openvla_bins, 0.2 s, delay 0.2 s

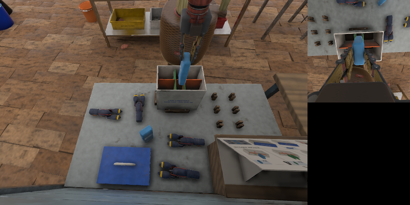R 142 -199 590, 4 47 88, -100 -2 6, 31. Base. Camera 821, -4 -48 -88

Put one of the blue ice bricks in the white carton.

129 136 143 126 127 127 42 128 128 128
